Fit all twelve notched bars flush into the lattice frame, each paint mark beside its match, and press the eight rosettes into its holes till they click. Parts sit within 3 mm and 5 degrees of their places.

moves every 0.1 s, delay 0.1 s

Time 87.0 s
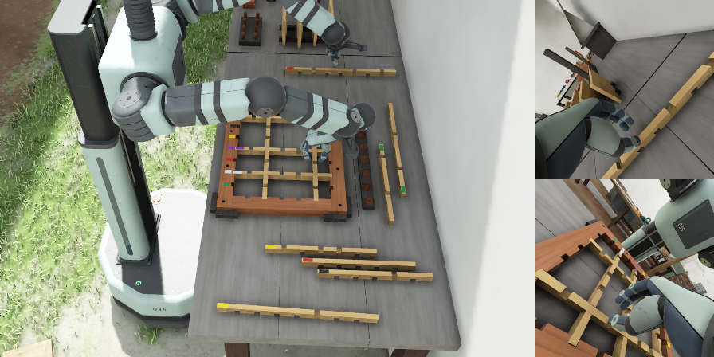C549 R530770499499600507407496536017t513525605i520555606m506554605r491534555e493689472 L553774619500600501496501400017t512475604i520445605m506446605r492466555e497688593

R493500439498536500500
R493499440498536500500
R494499440498536500500
R494499440498535501500
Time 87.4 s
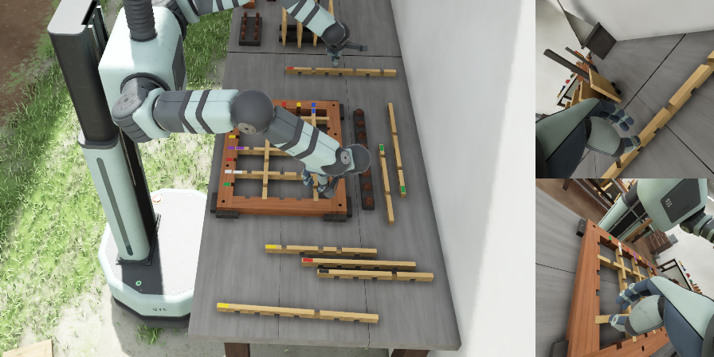C549 R528770473501600504438498579017t513525605i520555606m506554605r491534555e484683451 L553774619500600501496501400017t512475604i520445605m506446605r492466555e497688593

R494500441498534501500
R494500443498534501500
R495503451498530501500
R496506461499523501500
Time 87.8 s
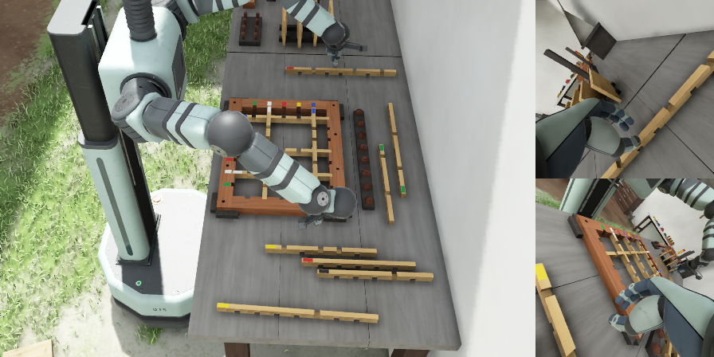C549 R527770451501600501478499598017t513525605i520555606m506554605r491534555e476683439 L553774618500600501496501400017t512475604i520445605m506446605r492466555e497688593

R498510477499514501500
R499513489499507500500
R499509498
hold
